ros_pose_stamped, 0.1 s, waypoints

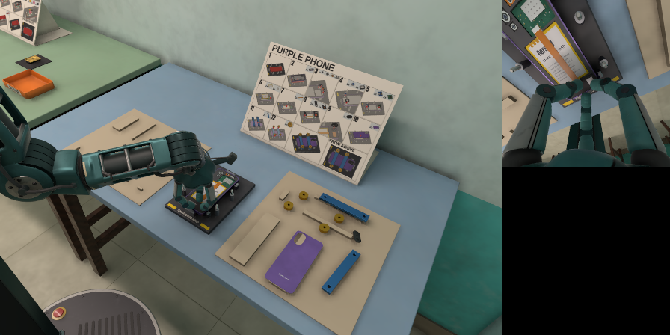R 431 58 46, 2 1 -100, -40 -92 -1, 15, tips 0 -15 153, 14 8 153, -14 8 153. Base. Camera 354 -531 719, 25 69 -68, 96 -29 6
pose: {position: {x: 0.4310, y: 0.0580, z: 0.0457}, orientation: {x: -0.979, y: 0.202, z: -0.009, w: 0.005}}
gripper: {position: 0.0152}
thumb: {thumb_x: 0.0000, thumb_y: -0.0149, thumb_z: 0.1526}
index: {index_x: 0.0143, index_y: 0.0083, index_z: 0.1526}
middle: {middle_x: -0.0142, middle_y: 0.0082, middle_z: 0.1531}
base: {forward: 0.0000, left: 0.0000, turn_left: 0.000}

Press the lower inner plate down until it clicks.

pose: {position: {x: 0.4278, y: 0.0633, z: 0.0454}, orientation: {x: -0.979, y: 0.201, z: -0.012, w: 0.005}}
gripper: {position: 0.0050}
thumb: {thumb_x: 0.0000, thumb_y: -0.0113, thumb_z: 0.1516}
index: {index_x: 0.0097, index_y: 0.0063, index_z: 0.1508}
middle: {middle_x: -0.0094, middle_y: 0.0052, middle_z: 0.1510}
